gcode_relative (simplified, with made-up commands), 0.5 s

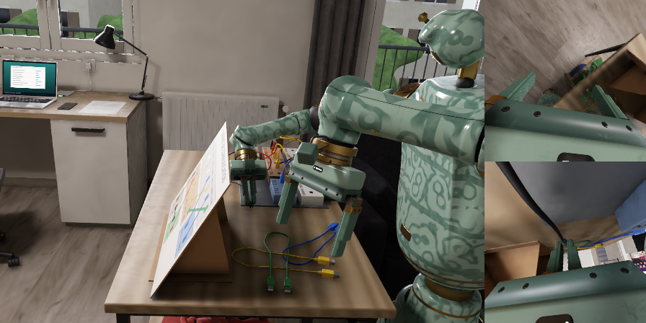R 549 -173 36, -8 75 -65, -99 -12 -1, 9. L 503 344 237, 20 15 -97, 57 -82 -1, 110. Base. Camera 662 932 582, -7 -93 -36, -100 5 6

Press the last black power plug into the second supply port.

T1 G91 G1 X-7.8 Y-46.9 Z66.1 A-16.6 B-2.2 C9.8 S0.1
